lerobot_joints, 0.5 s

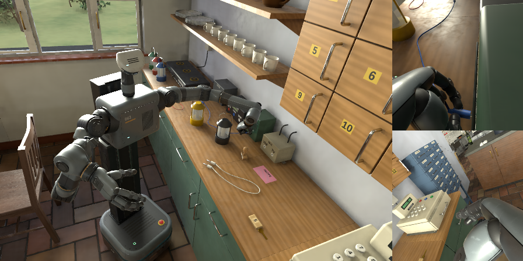R joints 18 44 30 129 72 -88 81, 530 -312 1257, 32 85 -42, 89 -42 -16, 96, tips 17 -13 122, 29 106 123, 6 107 125, -18 107 121. L joints 5 80 -4 71 -122 104 -5, 391 663 933, 25 39 -88, 95 6 30, 0, tips 13 -34 108, 24 -52 110, 6 -45 64, -14 -43 57. Torso joints 681. Base. Camera 1033 -637 1892, -53 63 -57, 73 68 7
{"right_j1.pos": 17.9, "right_j2.pos": 43.9, "right_j3.pos": 30.2, "right_j4.pos": 128.6, "right_j5.pos": 71.6, "right_j6.pos": -88.4, "right_j7.pos": 80.9, "right_grip.pos": 100, "right_thumb_x.pos": 16.8, "right_thumb_y.pos": -12.6, "right_thumb_z.pos": 122.0, "right_index_x.pos": 29.1, "right_index_y.pos": 106.0, "right_index_z.pos": 123.5, "right_middle_x.pos": 5.6, "right_middle_y.pos": 106.9, "right_middle_z.pos": 124.6, "right_ring_x.pos": -18.0, "right_ring_y.pos": 106.8, "right_ring_z.pos": 121.1, "left_j1.pos": 5.0, "left_j2.pos": 80.0, "left_j3.pos": -4.4, "left_j4.pos": 70.8, "left_j5.pos": -122.2, "left_j6.pos": 103.6, "left_j7.pos": -5.0, "left_grip.pos": 0, "left_thumb_x.pos": 12.5, "left_thumb_y.pos": -34.2, "left_thumb_z.pos": 107.7, "left_index_x.pos": 24.3, "left_index_y.pos": -51.7, "left_index_z.pos": 110.0, "left_middle_x.pos": 5.6, "left_middle_y.pos": -45.3, "left_middle_z.pos": 63.9, "left_ring_x.pos": -13.5, "left_ring_y.pos": -42.5, "left_ring_z.pos": 57.1, "t1.pos": 680.6, "forward.pos": 0.0, "left.pos": 0.0, "turn_left.pos": 0.0}

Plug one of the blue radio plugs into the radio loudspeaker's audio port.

{"right_j1.pos": 18.0, "right_j2.pos": 43.9, "right_j3.pos": 29.9, "right_j4.pos": 128.5, "right_j5.pos": 71.4, "right_j6.pos": -88.3, "right_j7.pos": 81.1, "right_grip.pos": 100, "right_thumb_x.pos": 16.8, "right_thumb_y.pos": -12.6, "right_thumb_z.pos": 122.0, "right_index_x.pos": 29.1, "right_index_y.pos": 105.9, "right_index_z.pos": 123.5, "right_middle_x.pos": 5.6, "right_middle_y.pos": 106.9, "right_middle_z.pos": 124.6, "right_ring_x.pos": -18.0, "right_ring_y.pos": 106.8, "right_ring_z.pos": 121.1, "left_j1.pos": 7.9, "left_j2.pos": 79.3, "left_j3.pos": -5.8, "left_j4.pos": 67.7, "left_j5.pos": -123.7, "left_j6.pos": 103.1, "left_j7.pos": -7.0, "left_grip.pos": 0, "left_thumb_x.pos": 20.8, "left_thumb_y.pos": -57.1, "left_thumb_z.pos": 94.0, "left_index_x.pos": 22.3, "left_index_y.pos": -28.7, "left_index_z.pos": 90.9, "left_middle_x.pos": 5.6, "left_middle_y.pos": -45.2, "left_middle_z.pos": 63.6, "left_ring_x.pos": -13.5, "left_ring_y.pos": -42.5, "left_ring_z.pos": 56.1, "t1.pos": 680.8, "forward.pos": 0.0, "left.pos": 0.0, "turn_left.pos": 0.0}
